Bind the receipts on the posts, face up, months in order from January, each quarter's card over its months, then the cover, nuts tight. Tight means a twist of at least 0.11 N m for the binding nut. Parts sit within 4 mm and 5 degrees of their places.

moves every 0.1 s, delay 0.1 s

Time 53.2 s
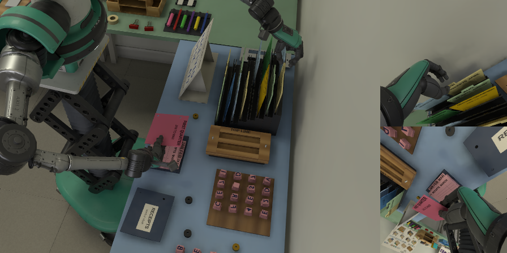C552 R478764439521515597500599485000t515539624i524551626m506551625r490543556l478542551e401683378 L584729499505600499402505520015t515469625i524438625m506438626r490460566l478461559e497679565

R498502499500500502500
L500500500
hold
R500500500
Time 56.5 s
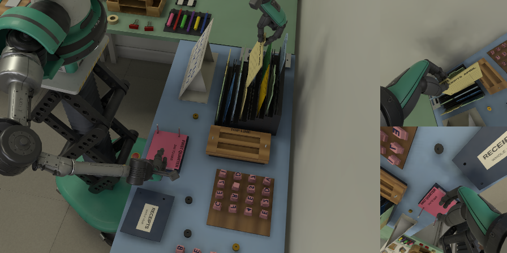C552 R482772432523525594506596473020t515529625i524565626m507564625r490541564l478540556e404684378 L554700489470595505406470518000t515460624i524446625m507447626r490458556l478458551e497666559

R522490510502497482500r500499502e506503501 L461531484503499516500e500511490
R522490509502497482500l500500502 L467541486503500514500e500517493
R522490509502497482500 L473547489502500511500e500521496
R521490509502497482500l501500501 L476550491502500510500e500524495
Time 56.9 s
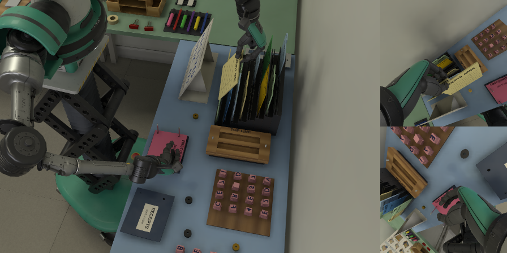C552 R492767436524517596532592476020t515529625i524565626m507564625r490540566l478540559e406687379 L540715483453588508414452516000t515460624i524446625m507447626r490458556l478458551e498672556

R522490510502497482500 L477550491501499509500e499524496
R522490509502497482500l501499501 L478550491501499508500e498524495
R522489509502497482500 L478549491501500508500
R522490509502496482500 L479545492501500508500
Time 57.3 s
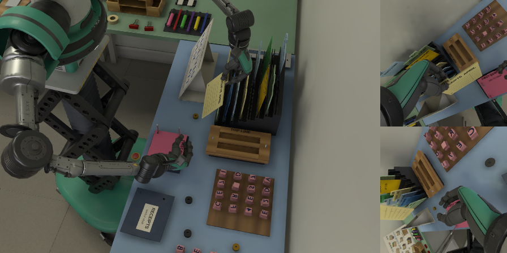C552 R501763440522508597555581481020t515529625i524565626m507564625r490540566l479539560e408693381 L530736480442581510420442514000t515461624i524446625m507447625r490458556l478458551e497682554

R522490510502496482500 L483536494501499507500
R520490509502497484500 L489524496501499504500
R516492507501498487500 L494512498t500487496r500499499
R511495504501499491500e500516507 L498504499
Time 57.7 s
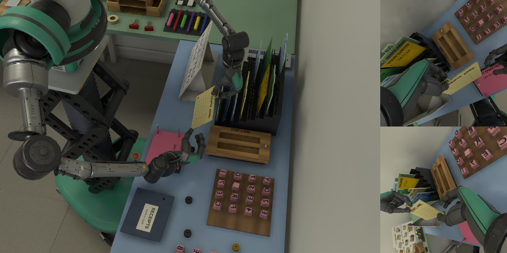C552 R509759444517502598573567486020t515529625i524565626m507564625r490540566l479539560e411701384 L524747478437577511424436512000t515461624i524446625m507447625r490458556l478458551e496688552

R505497502501500495500e497512505
R501499501e497507502
hold
hold
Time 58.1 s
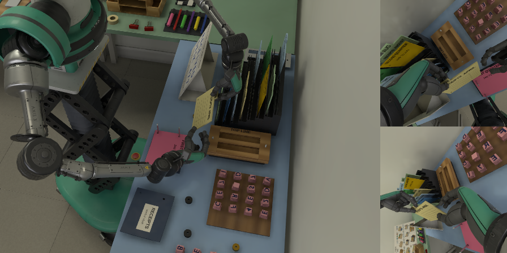C552 R510758444517501599576564487020t515529625i524565626m507564625r490540566l479539560e410704385 L524747478437577511424436512000t515461625i524446625m507447625r490457556l478458551e496688552

hold
hold
R504505507503499498500
R507509515506498497500e506524515
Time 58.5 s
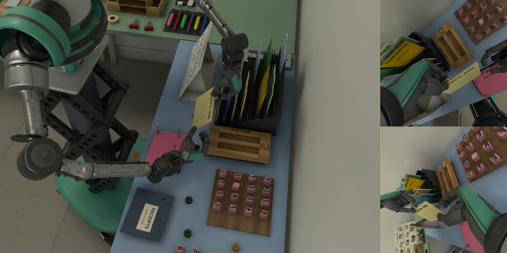C552 R511759445517499599576563488020t515529625i524565626m507564625r490540566l479539560e411705386 L524747478437577511424436512000t515461625i524446625m507447625r490457556l478458551e496688552

R507508521506498498500e505525516
R505502523503499499500t500504500i500495500m500497500e503517512
R503499521t500506500i500493500m500495500e501511508
R502498517t500506500i500493500m500494500e500509506
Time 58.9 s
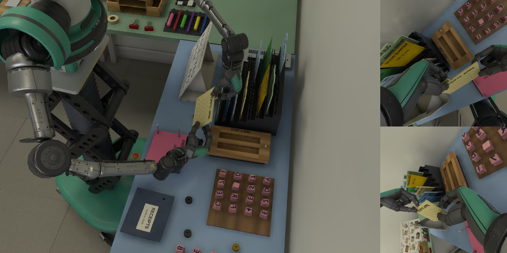C552 R513761454514493599578562493013t515532625i524560626m507561626r490540566l479539560e412714392 L525747478437577511424436512000t515461625i524446625m507447625r490457556l478458551e496688552

R501499509t500505500i500493500m500494500
Rt500505500i500493500m500494500
Rt500505500i500494499m500494500
Rm500495500
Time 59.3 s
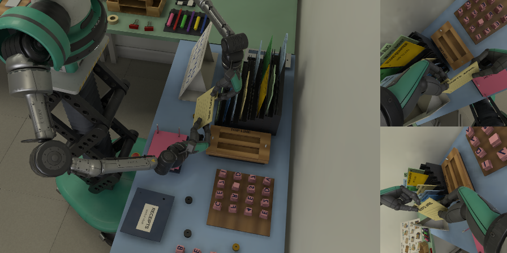C552 R513761456514494599578562493002t515537625i524553626m507554626r490540566l479539560e412715392 L524747478437577511424436512000t515461625i524446625m507447625r490457556l478458551e496688552

Rt500506497i499495498m499498498l500500499
Rt501512495i498494498m499497497r500500497l500500498
Rt502515494i498493497m499495496l501500497
Rr500500497
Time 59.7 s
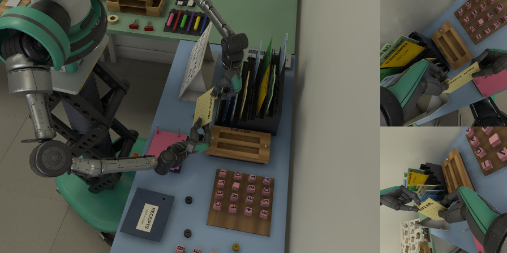C552 R513760456514494599578562493000t515538624i524552626m506553625r490540564l479539558e412715392 L524747478437577511424436512000t515461625i524446625m507447625r490457556l478458551e496688552

Ri498492497r500500497l501501497 Lt499490496i499504498m499505498
Rr500500497 Lt500497499i500501499m500502499
Rr500500497l500500498 Lt500501500i500499500m500499500
Rr500500497l500500498 Lt500501500i500499500
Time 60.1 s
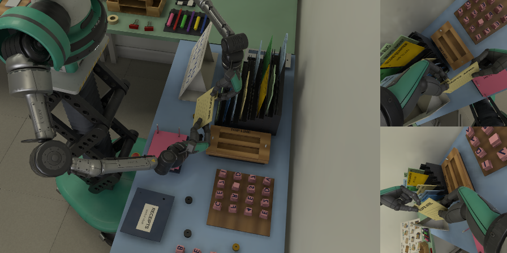C552 R513760456514494599578562493000t515538624i525552626m506553625r490540560l479540555e412715392 L524747478437577511424436512001t515462625i524445625m507446626r490457556l478458551e496688552

Lt500501500i500498500m500498500
Rr500501498l500501498 Lt500502500i500497500m500497500
Lt500505500i500494501m500494500r500501501l500501501
Li500495500m500494499r500501502l500500503
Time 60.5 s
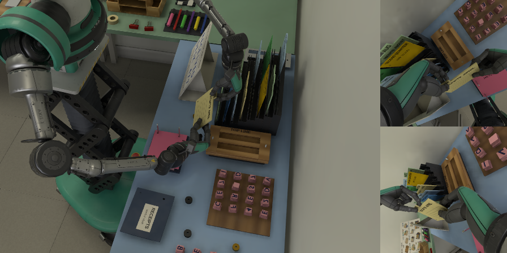C552 R513761456514494599578562493000t515538624i525552626m506553625r490541558l479540552e412715392 L524747478437577510424436512008t515465625i524441626m507442626r490457556l478458551e496688552

Rm500495498r499501499l500501499 Lm500496500r500502506l500501504
Lm500498500r500501504
Ll501502504
Rr500501499l500501499 Lr500502503
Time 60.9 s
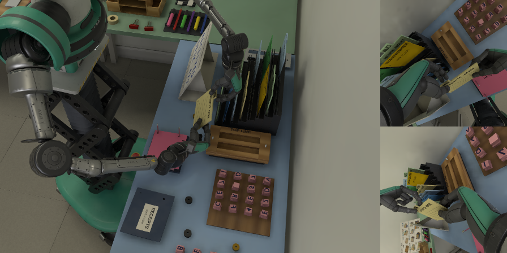C552 R513761456514494599578562493000t515538624i525552626m506553625r490542557l478541552e412715392 L524747478437577510424436512014t515468625i524438625m507438625r490459561l478460556e496688552

L501498500r500502503l501501503
L508490500r500501503
R499500500 L515482502500500499500
R492504499500501503500 L517486519499501493500r500499501l500500501e503489519
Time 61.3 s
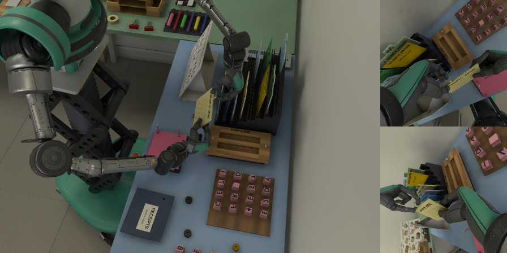C552 R513761456514494599578562493000t515538624i525552626m506553625r490542556l478542551e412715392 L528743478438577510424437512015t515468625i524438625m507438625r490461564l479461559e496686550

R484508497500501507500 L514496539497501486500r500499501e501494550
R478507494499501512500 L510504553496501482500r500499501e496499567
R475502492499501516500 L507508556496501482500e489501568
R475498488499501518500 L506510556496501482500
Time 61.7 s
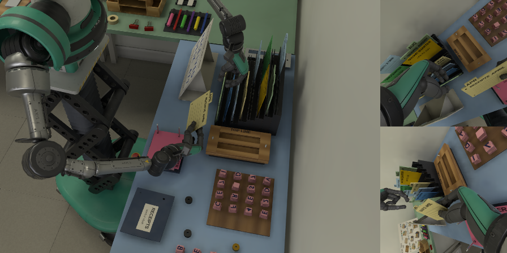C552 R506763454517497598567573491000t515538624i525552626m506553625r490542556l478542551e408709387 L533744497457590508412456516015t515468625i524438625m507438625r490460566l478461560e495685574

R476496486500501518500 L506510555497500482500
R477496486500501518500 L506511554497500482500
R477496487499501518500 L506511554497501482500
R477495487499501518500 L506513554496501482500
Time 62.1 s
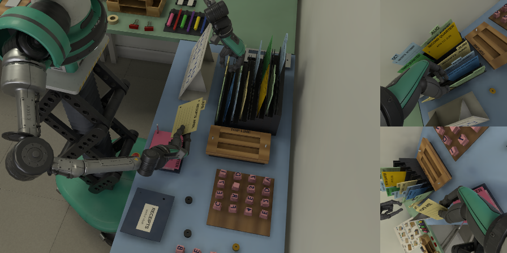C552 R496762448520502598546588489000t515538624i525552626m506553625r490542556l478542551e405697381 L537749519482598503403482518015t515468625i524438625m507438625r490460566l478461560e483685598

R477495487499501518500 L505515552497501482500
R477497487499501519500 L504517543497501486500e470496531
R478500487499501519500 L503518531498501490500
R478505487499501518500 L502512516499500494500
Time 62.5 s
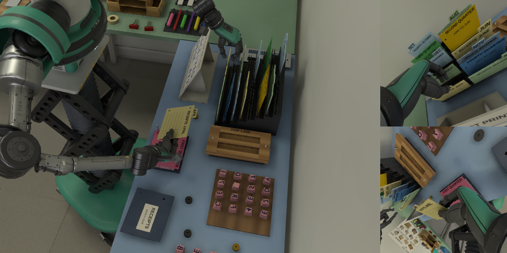C552 R486761443522509597521597487000t515538624i525552626m506553625r490542556l478542551e400689379 L540756537503600499402503520015t515468625i524438625m507438625r490460566l478461560e471684612

R478511488500501517500 L500506506
R480514490500501515500 L501501502
R485513492500501511500
R491508496500500506500
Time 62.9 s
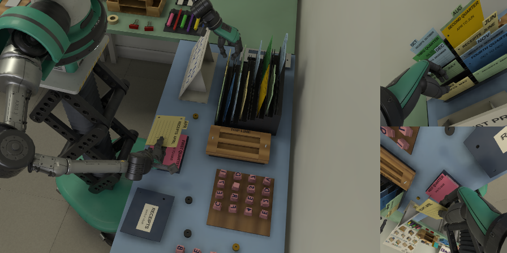C552 R478766439522513597500599486000t515538624i525552626m507553625r490542556l478542551e399688378 L540757539505600499402505520015t515468625i524438625m507438625r490460566l478461560e470685613

R496504498500500503500
hold
hold
hold
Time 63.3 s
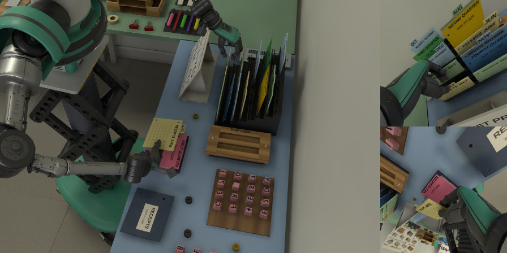C552 R477767438522514597497599486000t515538624i525552626m507553625r490542556l478542551e399688378 L540757539505600499402505520015t515468625i524438625m507438625r490460566l478461560e470685613

R499503500499502504500 L500505499500500501500
R498506499499504507500 L500510499
R499506499 L500513500500500501500
R500505499500501502500 L500512501t500495499i500502500m500503500
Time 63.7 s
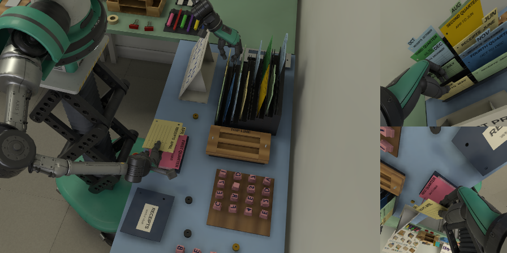C552 R477769438524516596490598486000t515538624i525552626m507553625r490542556l478542551e399689379 L540761538504600499402504520015t515468625i524438625m507438625r490460566l478461560e470686612

R500506500 L498513501t500493499i500504500m500505500
R500508500 L496514500t500494500i500505500m500505500
R500510500 L496511500t500496500i500505500m500505500
R499511500 L498505501t500496500i500505500m500505500
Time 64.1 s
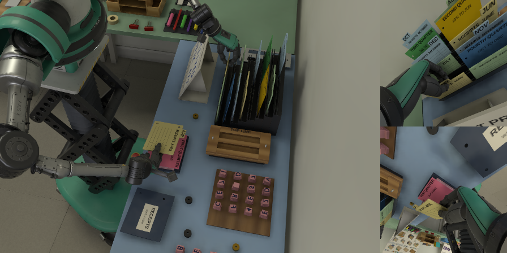C552 R477772438524516596490598486000t515538624i525552626m507553625r490542556l478542551e401690379 L539766538504600499402504520003t515461625i524443625m507444626r490460566l478461560e470688612

R499507501 Lt500495500i500505500m500506500
R500503501 Lt500499500i500503500m500502500
Lt501494498i499502499m499503498l501500499
Lt501488495i498504498m499505497r500500497l501500497
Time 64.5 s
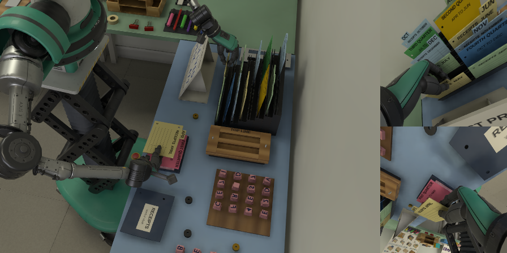C552 R477775437524516596490598486000t515539624i525552626m507554625r490542556l478542551e401691379 L539766539504600499402504520001t515462625i524446626m507446626r490460566l478461559e470688612

Lt502485494i498505497m499506496
Lr500500497l501500497
L499500500i499506498m500507497r500500497l501499498
Ll501499498
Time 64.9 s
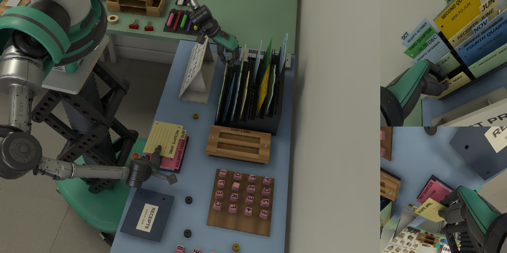C552 R477775438524516596490598486000t515539624i525552626m507554625r490542556l478542551e401691379 L539767539504600499402504520000t515460624i523445625m506446625r490460562l479460556e470688612

R500500502 Lt501487496i499507498r500500497l500500498
R500502502
Ri497491497r500501500 Lr500499497l500500498
hold
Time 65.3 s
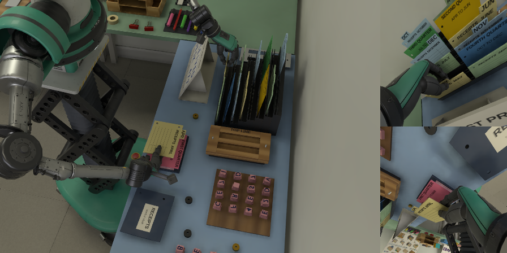C552 R477775438524516596490598486000t515539624i525552626m507554625r490542556l478542551e402692379 L539766539504600499402504520000t515460625i524446625m507446626r490460559l479460553e470688612

hold
R500492501 Lt501486495r500499498l500499499
R500485501
R500481500
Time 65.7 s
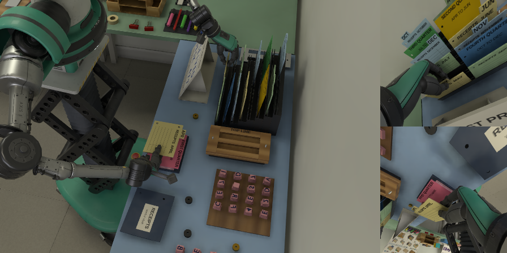C552 R477772438524516596490598486000t515538624i524552626m507554625r490543556l478542551e401690379 L539766539504600499402504520000t515460625i524446625m507446626r490458556l478459552e470688612

R500481499 L500500500r499498499l500499499
R500486499
R500493500
hold
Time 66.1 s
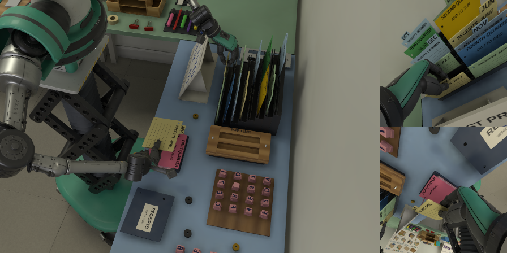C552 R477767438524517596490598486000t515538624i524551626m507554625r490543556l478542551e398688378 L539766539504600499402504520000t515460625i524446625m507446626r490457556l478458551e470688612

hold
hold
R500504500498501502500
R500507500497502503500
R500507500
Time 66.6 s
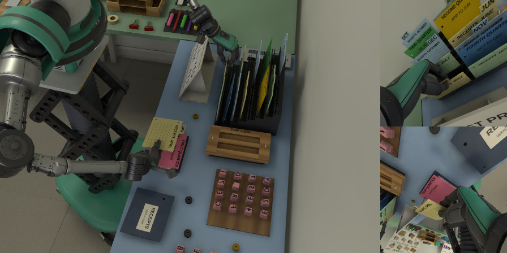C552 R477768438524519595488598484000t515538624i524551626m507554625r490543556l478542551e399688378 L539766539504600499402504520000t515460625i524446625m507446626r490457556l478458551e470688612

R500506500
R500507500
R500508500
R500510500
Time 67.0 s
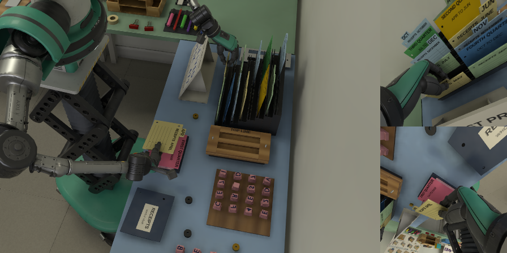C552 R477771438525520595487598483000t515538624i524551626m507554625r490543556l478542551e400689379 L539766539504600499402504520000t515460625i524446625m507446626r490457556l478458551e470688612

R500511501
R500507500
R500502500
hold
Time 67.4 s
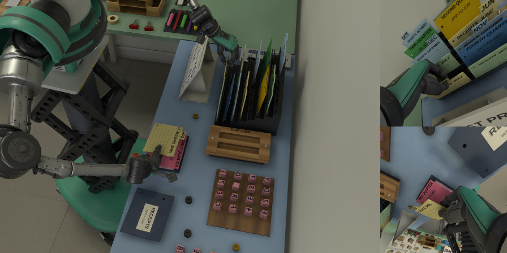C552 R477774438525520595487598483000t515538624i524551626m507554625r490543556l478542551e401691379 L539766539504600499402504520000t515460625i524446625m507446626r490457556l478458551e470688612

hold
R500505501497500501500 L500490500
R500510502494500502500t502510497i498494498m500496498 L500479500
R500511503493500502500t501503499i499498499m500499499 L500463500
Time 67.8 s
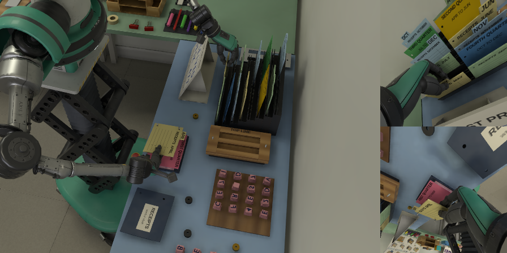C552 R477776438525522594486597481000t515538624i524552626m507554625r490543556l478542551e402691379 L539764539504600499402504520000t515460625i524446625m507446626r490457556l478458551e470687613

R500510502493500502500t500499500i500501500m500501500e507498500 L499452500
Rt500499500i500501500m500501500 L498445500
R500502499t500499500i500502500m500502500 L498444500
R498500492t500498500i500502500m500503500 L499445497501500502500
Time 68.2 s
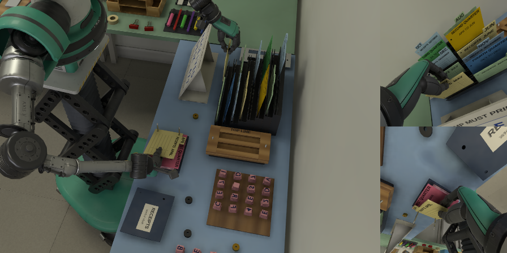C552 R477780439524530592484595474003t515536624i524553626m507555625r490543556l478542551e404691379 L538745539504600499402504520000t515460625i524446625m507446626r490457556l478458551e467681616

R496498483t500495500i500507500m500506500r500499501l500499501 L499450490501500503500e507486497
R495491478t500493500i500512500m500508500r500500503l501497503 L498468471501500508500
R497484479500499498500t500495500i500508499r500499504l501497504 L497488455502500512500
R507482489500498492500l501499505 L496502445503500515500
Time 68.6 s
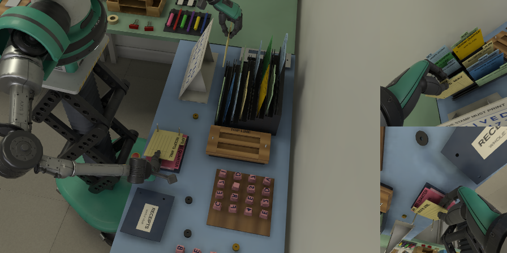C552 R475777432524530592484595473017t515531624i524562626m507563625r490542558l478540553e400688378 L537728531496600500402496520000t515460625i524446625m507446626r490457556l478458551e476678609

R516484501501497486500r500497504l500500503 L497506444503499515500
R521488508502496482500r500498504l501499503 L497507445503499514500
R522490510502496482500 L496508446503499514500e530502445
R522490510501496482500r500500502l500500502 L494510446503500514500e525502442
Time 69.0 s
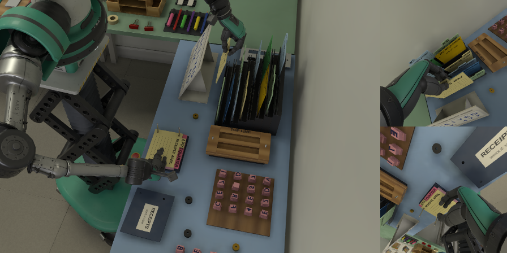C552 R482771432525524594505597474020t515529624i524564625m507564625r490540563l479539557e400689378 L535731509475597504405475518000t515460625i524446625m507446626r490457556l478458551e491680587

R522490509501497482500r500500502 L492513446503500514500e519504442
R522491509502497481500 L489517448502499515500e513508443
R522491509502496481500l500500501 L487520451502499515500t502486495i499505498m499508496e508510444
R522490510501496482500 L485523453502499514500e503511445
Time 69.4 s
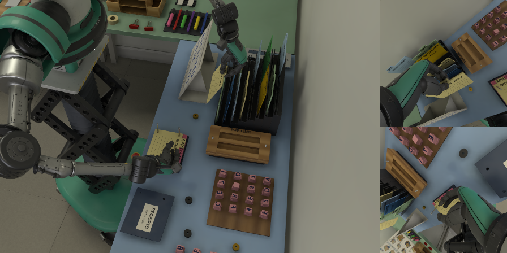C552 R491767436525515596531592477020t515529624i524564625m507564625r490540565l478539559e402692380 L531736487455589508413454516000t515460625i524446625m507446626r490457556l478458551e497682563

R522490510501497482500 L484525455503499513500
R522490510502497482500 L486521462502499511500
R522491509502497482500 L489516471501500509500
R522491510501496482500 L493509484500500505500
